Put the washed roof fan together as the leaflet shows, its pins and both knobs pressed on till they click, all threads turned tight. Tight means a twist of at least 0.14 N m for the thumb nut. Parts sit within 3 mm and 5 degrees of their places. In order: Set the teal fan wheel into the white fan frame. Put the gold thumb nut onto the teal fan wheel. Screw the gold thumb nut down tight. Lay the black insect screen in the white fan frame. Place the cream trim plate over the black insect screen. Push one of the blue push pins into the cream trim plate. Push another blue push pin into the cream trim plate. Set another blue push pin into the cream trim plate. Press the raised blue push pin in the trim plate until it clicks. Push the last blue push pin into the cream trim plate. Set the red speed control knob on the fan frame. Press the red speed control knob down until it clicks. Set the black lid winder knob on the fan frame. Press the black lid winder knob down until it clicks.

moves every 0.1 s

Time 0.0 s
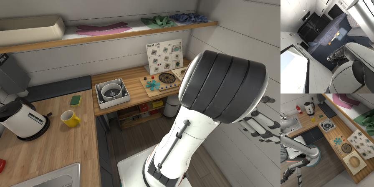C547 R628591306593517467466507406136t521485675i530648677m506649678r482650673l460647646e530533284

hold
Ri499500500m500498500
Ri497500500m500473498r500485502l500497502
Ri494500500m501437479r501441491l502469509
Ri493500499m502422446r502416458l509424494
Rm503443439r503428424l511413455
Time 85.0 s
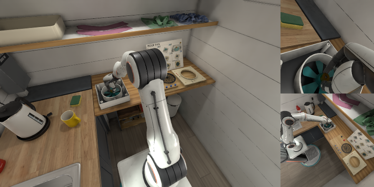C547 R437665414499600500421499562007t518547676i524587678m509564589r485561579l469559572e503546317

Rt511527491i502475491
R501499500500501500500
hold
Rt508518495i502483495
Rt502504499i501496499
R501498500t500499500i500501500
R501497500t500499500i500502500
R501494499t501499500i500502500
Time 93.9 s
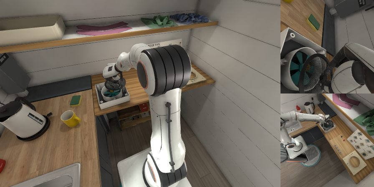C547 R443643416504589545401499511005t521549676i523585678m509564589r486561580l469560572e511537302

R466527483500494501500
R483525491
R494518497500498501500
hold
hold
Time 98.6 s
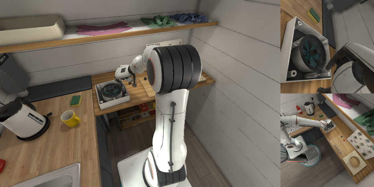C547 R469646419503591542402494520037t521526677i522607678m508562604r486557592l469557582e517537302

R561497513499511501500
R560499513499511501500l501499501
R559500513500511501500m500500501l501499501
R560500513500512502500
R559500513499512502500
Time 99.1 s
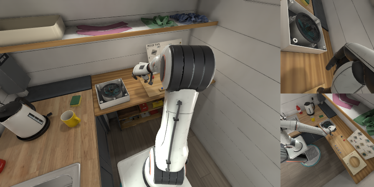C547 R501645427507591540409490539037t521526677i522607678m508562605r486557594l470556584e524537303

R561501513499512501500
R560501513499513501500
R560502513499513501500
R559501513500513501500
R560502513500513502500
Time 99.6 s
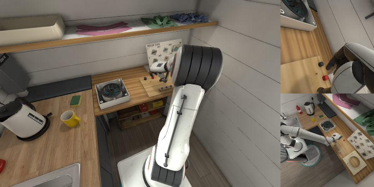C547 R534646435512593536421487559037t521526677i522607678m508562605r486557594l470556584e532540308

R559502513500512502500
R559503514500512501500
R559503514500513501500
R560503513500513501500
R558504513500512501500
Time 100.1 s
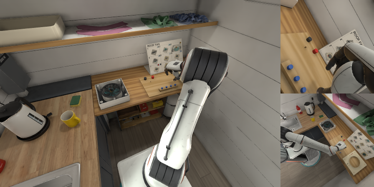C547 R566648442515594531437485576037t521526677i522607678m508562605r486557594l470556584e543546316

R559504513500511501500
R558505513500511501500
R559506514500511501500
R559507514501510501500
R558508513501509500500
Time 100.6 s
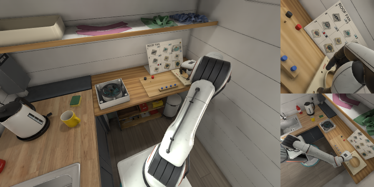C547 R599652450517595527454484587037t521526677i522607678m508562605r486557594l470556584e556557325

R557509513501508500500
R554511513501507500500
R549514512501506500500
R535514509501505500500
R521514505
